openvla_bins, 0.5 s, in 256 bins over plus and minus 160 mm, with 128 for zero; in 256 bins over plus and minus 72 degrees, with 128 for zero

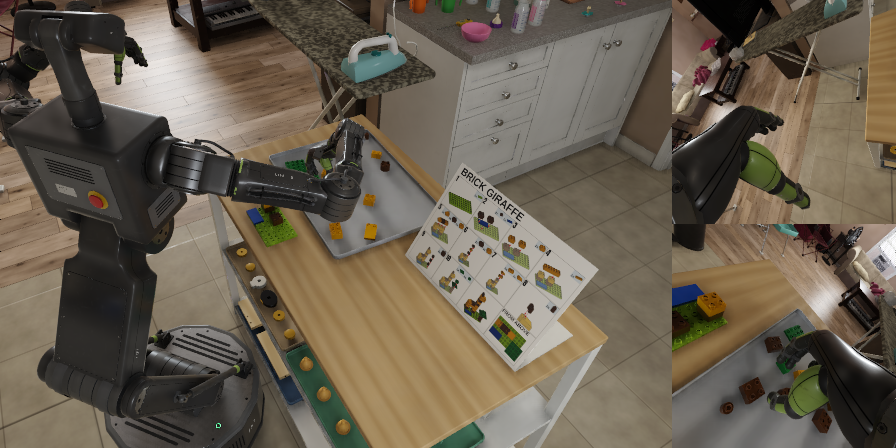R -47 -143 1587, 0 73 68, -71 -48 52, 42, tips 15 18 124, 24 75 126, 6 76 125, -10 40 66, -22 39 59. L -599 -445 1542, 0 73 69, -36 64 -68, 96, tips 15 12 123, 21 -106 124, 4 -106 125, -13 -107 122, -28 -104 102. Base. Camera 1070, 0 -73 -69

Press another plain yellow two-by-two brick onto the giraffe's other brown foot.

190 137 125 128 176 173 113 128 128 128 128 128 128 128 128 128 128 128 128 128 128 128 128 128 128 128 128 128 255 128 128 128 128 128 128 128 128 128 128 128 128 128 128 128 128 128 128
